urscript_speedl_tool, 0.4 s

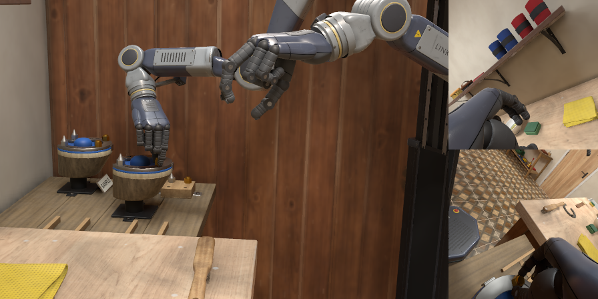R -145 355 1409, 1 100 0, 41 0 -91, 5, tips 15 33 125, 15 62 126, 7 44 74, -10 40 66, -21 39 60. L 31 141 898, -48 87 -13, 82 50 29, 36, tips 15 -21 125, 24 -72 125, 6 -72 125, -10 -40 66, -21 -39 59. Base. Camera 501, 0 23 97, 100 -2 0

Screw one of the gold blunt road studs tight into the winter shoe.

speedl(in_tool([-0.002, 0.003, 0.002, 0.00, 0.00, 2.05]), a=5) # right
rq_move(255) # right
set_thumb([0.006, 0.043, -0.019]) # right
set_index([0.008, -0.037, -0.015]) # right
set_middle([0.000, 0.000, -0.011]) # right
set_ring([0.000, 0.001, -0.011]) # right
set_little([0.003, 0.000, -0.007]) # right
speedl(in_tool([0.001, 0.000, -0.001, 0.00, 0.00, 0.00]), a=5) # left
rq_move(160) # left
set_thumb([0.000, 0.000, 0.000]) # left
set_index([0.000, 0.000, 0.000]) # left
set_middle([0.000, 0.000, 0.000]) # left
set_ring([0.000, 0.000, 0.000]) # left
set_little([0.000, 0.000, 0.000]) # left
set_base([0.000, 0.000, 0.000])
